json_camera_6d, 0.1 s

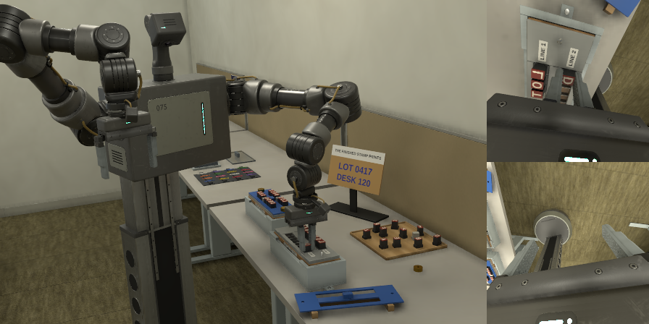R -258 12 1271, 6 96 26, -79 21 -58, 110. L 181 238 1595, 6 97 25, -95 14 -28, 18. Base. Camera 750, -6 -96 -26
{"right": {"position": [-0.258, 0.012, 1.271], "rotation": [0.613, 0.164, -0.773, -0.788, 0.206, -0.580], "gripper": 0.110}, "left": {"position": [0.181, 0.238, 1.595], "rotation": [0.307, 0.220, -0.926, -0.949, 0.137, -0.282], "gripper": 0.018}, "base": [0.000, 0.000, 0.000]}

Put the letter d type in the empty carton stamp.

{"right": {"position": [-0.258, 0.012, 1.271], "rotation": [0.613, 0.164, -0.773, -0.788, 0.206, -0.581], "gripper": 0.110}, "left": {"position": [0.181, 0.238, 1.595], "rotation": [0.307, 0.220, -0.926, -0.949, 0.137, -0.282], "gripper": 0.030}, "base": [0.000, 0.000, 0.000]}
